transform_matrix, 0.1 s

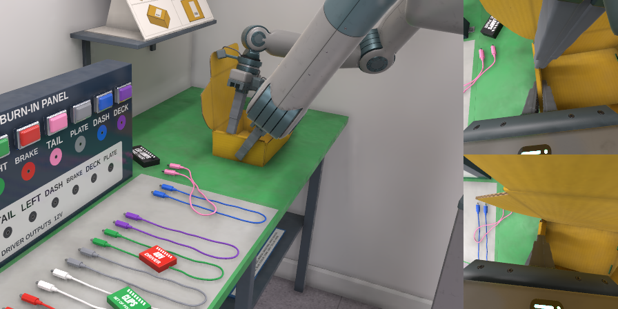R 581 -27 88, 4 28 -96, 19 -94 -27, 0. L 541 -26 25, 49 10 -86, 20 -98 0, 9. Base. Camera -193 1144 629, 50 -77 -40, -82 -57 7
right matrix: 0.981 0.192 0.036 0.581 0.175 -0.945 0.277 -0.027 0.087 -0.265 -0.960 0.088; gripper: 0.000
left matrix: 0.847 0.200 0.492 0.541 0.173 -0.980 0.101 -0.026 0.502 -0.001 -0.865 0.025; gripper: 0.009
base: 0.000 0.000 0.000

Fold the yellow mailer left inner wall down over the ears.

right matrix: 0.981 0.191 0.037 0.580 0.174 -0.947 0.270 -0.028 0.087 -0.258 -0.962 0.067
left matrix: 0.848 0.200 0.490 0.539 0.173 -0.980 0.100 -0.026 0.500 0.000 -0.866 0.020; gripper: 0.008
